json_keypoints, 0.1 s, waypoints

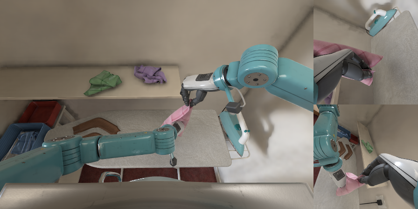R 367 -111 1315, 2 3 -100, 56 83 3, 0, tips 14 38 125, 21 48 125, 9 50 126. L 360 -59 1102, 31 27 -91, -64 77 1, 0, tips 16 -38 126, 22 -51 126, 4 -47 126. Base. Head 0 54. Camera 84 0 1698, 58 0 -81, 0 -100 0
{"right": {"points": [365.1, -114.0, 1434.7, 361.5, -118.9, 1314.4, 372.8, -102.4, 1315.1], "thumb": [13.7, 37.6, 125.1], "index": [21.0, 48.0, 124.9], "middle": [8.5, 50.4, 126.1]}, "left": {"points": [322.7, -91.1, 1211.3, 354.0, -51.2, 1102.1, 366.7, -66.6, 1102.0], "thumb": [15.5, -37.7, 125.6], "index": [21.9, -51.3, 125.9], "middle": [4.1, -46.9, 125.6]}, "base": [0.0, 0.0, 0.000], "head": [-0.001, 0.950]}

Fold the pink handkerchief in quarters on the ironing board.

{"right": {"points": [348.2, -150.9, 1436.2, 346.8, -153.0, 1315.9, 355.8, -135.3, 1317.1], "thumb": [18.8, 72.0, 108.7], "index": [18.4, 26.6, 113.4], "middle": [5.4, 38.8, 119.7]}, "left": {"points": [315.9, -76.5, 1239.7, 346.5, -46.5, 1127.1, 356.9, -64.6, 1127.1], "thumb": [19.0, -73.5, 108.1], "index": [18.8, -29.1, 114.2], "middle": [5.0, -35.9, 118.5]}, "base": [-0.1, 0.5, 0.000], "head": [-0.004, 0.950]}
